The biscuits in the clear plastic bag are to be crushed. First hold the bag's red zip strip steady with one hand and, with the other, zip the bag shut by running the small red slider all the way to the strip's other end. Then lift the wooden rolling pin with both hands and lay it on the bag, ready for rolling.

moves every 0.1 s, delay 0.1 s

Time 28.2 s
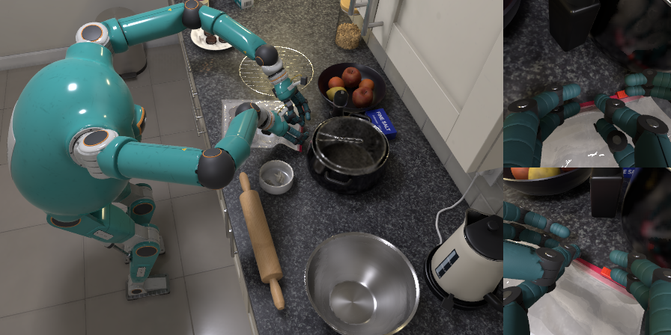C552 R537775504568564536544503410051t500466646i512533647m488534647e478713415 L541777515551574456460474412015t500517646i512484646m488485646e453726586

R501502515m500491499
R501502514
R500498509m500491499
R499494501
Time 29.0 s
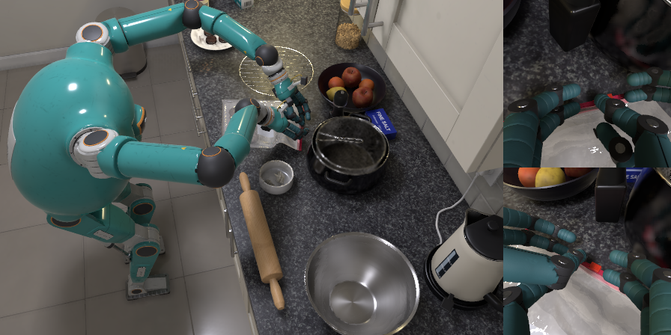C552 R536772504567564536544504411047t500466646i512533647m488525646e478712415 L541777515550574455460474412015t500517646i512484646m488485646e453726586

R495501478e490496481
R496501485m500504500
R499501492 Lm500491503
Lm500490503
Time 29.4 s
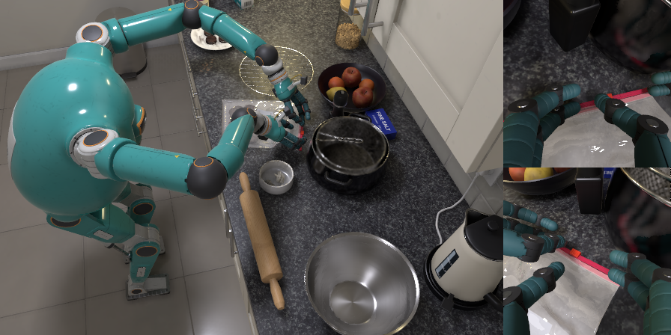C552 R534772495567564536544504411050t500465646i512533647m488532647e474711407 L541777515550574455460474412015t500517646i512484646m488485647e453726586

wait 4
R501501500
Lm500490502
hold
R501501500
Lm500490503
R501501501
R503504503 Lm500490503
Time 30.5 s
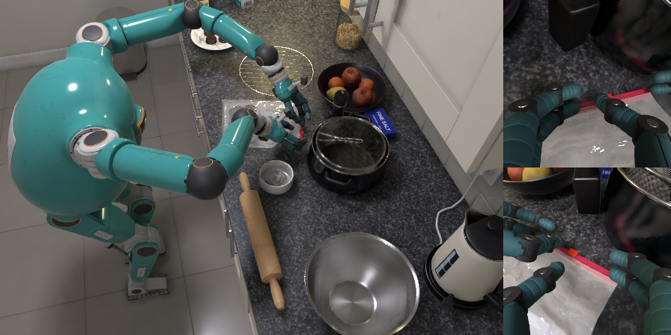C552 R534772495567564536544504411050t500465646i512533647m488533647e474711406 L541777515550574455460474412015t500517646i512484646m488485646e453726586

R505506505
R504507504
R502507501
R500507500
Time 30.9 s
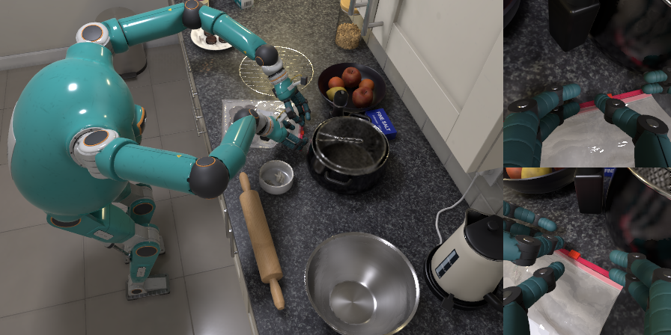C552 R535774497567564536545504411050t500465646i512533647m488533647e475712408 L541777515550574455460474412015t500517646i512484646m488485646e453726586

R500506500 L500505500
R500505500 L501499499
L502493497
L502489492
